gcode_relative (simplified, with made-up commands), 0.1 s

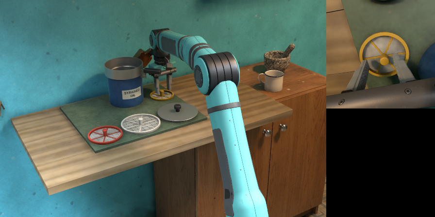R 898 150 45, 0 0 -100, -42 91 0, 49. Base. Camera -861 366 827, 89 -11 -44, -14 -99 -4

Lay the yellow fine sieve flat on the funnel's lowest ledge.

G4 P0
